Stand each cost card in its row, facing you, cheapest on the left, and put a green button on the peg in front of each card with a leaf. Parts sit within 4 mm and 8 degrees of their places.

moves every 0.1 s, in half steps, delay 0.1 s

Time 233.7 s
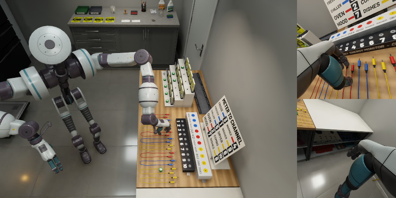C547 R357772373501600499561499421119t521486652i530630654m506630655e232682398 L534815446504600500410504457037t521471653i530413655m506413655e496699527

B555487448
B556487447
B549489454
B536492466
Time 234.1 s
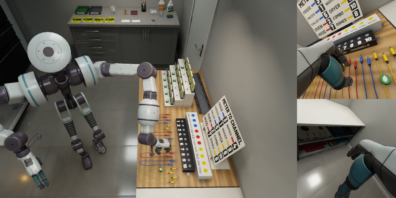C547 R344775347501600501549500413119t521486652i530630654m506630655e222682393 L529817394504600501405504470037t521471653i530413655m506413655e502699483

B519495481
hold
hold
hold
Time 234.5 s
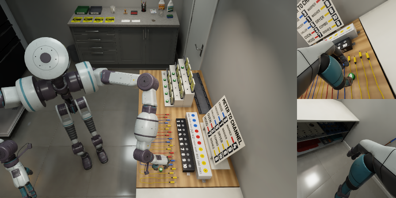C547 R339774343501600500546500411119t521486652i530630654m506630655e220682392 L525816384504600501404504473037t521471653i530413655m506413655e502699473

hold
hold
hold
hold
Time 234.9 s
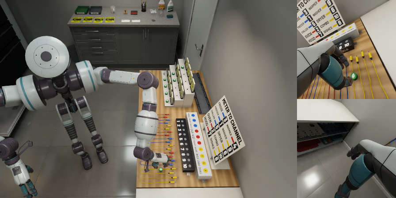C547 R339774344501600500546500411119t521486652i530630654m506630655e220682393 L526816385504600500404504473037t521471653i530413655m506413655e502699473

hold
hold
hold
L502520502
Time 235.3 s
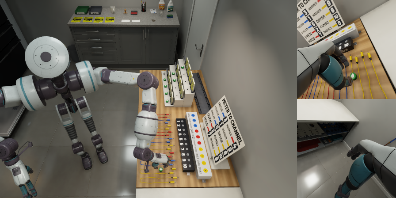C547 R339773344501600500546499411119t521486652i530630654m506630655e220682393 L526816385504600500404504473037t521471653i530413655m506413655e502699473

L505540503
L507550505
L507542505
L505526503
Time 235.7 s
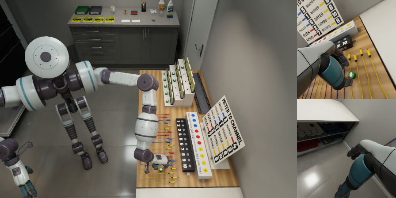C547 R339774343501600500546500411119t521486652i530630654m506630655e220682393 L527824386504600501404504473037t521471653i530413655m506413655e502703471

hold
hold
hold
hold
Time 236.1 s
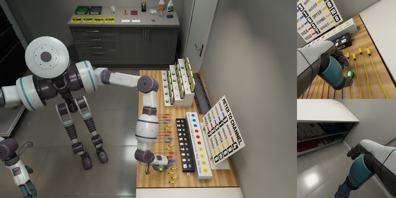C547 R339773344501600500546500411119t521486652i530630654m506630655e220682393 L527825386504600500404504473037t521471653i530413655m506413655e502704471

L500518500t500495500i500504500m500504500
L500532498t500494500i500506500m500505500
L500536498m500505500
L500522498t500496500i500506500m500505500
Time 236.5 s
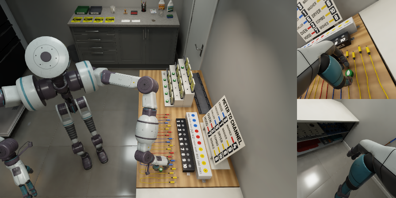C547 R339774344501600500546500411119t521486652i530630654m506630655e220682393 L527829386504600501404504473029t521466653i530417655m506417655e502707469

L500512500t500496500i500506500m500505500
Li500506500m500505500
Lt501500500i500506500m500506500
Lt500498499i500503499m500501499
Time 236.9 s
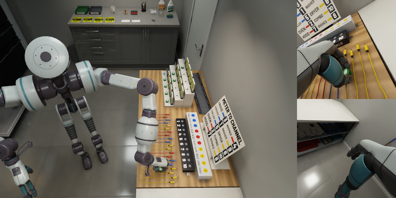C547 R339773344501600500546499411119t521486652i530630654m506630655e220682393 L527831386504600500404504473021t521464653i530423655m506423655e502707469

Lt501491498i500506498m500502499
Lt501484496i500509497m500503498
Lt501483495i500510496
L502502502t502483496i499510497m501505498
